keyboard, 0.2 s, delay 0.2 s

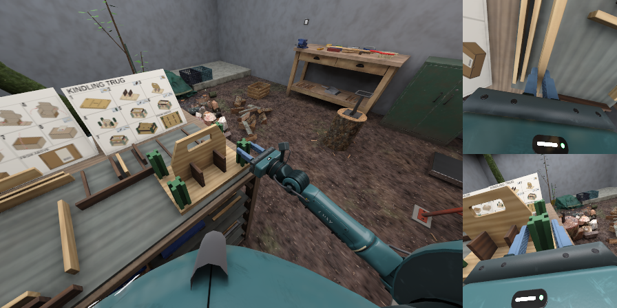R 51 372 432, -67 -1 74, 74 0 67, 46. L -697 365 234, -1 100 0, 71 0 -71, 11. Base. Head -6 43. Camera 489, 0 68 73, 100 0 0

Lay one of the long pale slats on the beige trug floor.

R> d1 r25 w1 l2 L> d28 r40 w5 x11
